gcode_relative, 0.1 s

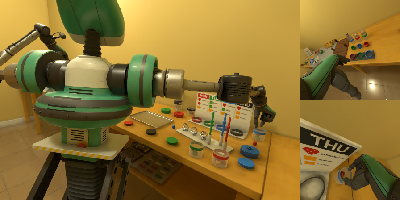R 374 -799 86, 0 -1 -100, 49 -87 0, 13, tips 15 27 124, 15 65 126, 7 45 64, -10 42 57, -22 41 51. L 378 382 340, 0 0 -100, -100 0 0, 96, tips 15 12 123, 21 -106 124, 4 -106 125, -13 -107 122, -28 -104 102. Base. Camera -507 -305 408, 96 14 -25, 15 -99 5

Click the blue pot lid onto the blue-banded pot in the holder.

T1 G91 G1 X-0.1 Y-0.1 Z0.8 A0.0 B0.0 C0.0 S11.4
T1 M100 (middle) -0.5 -0.6 2.2
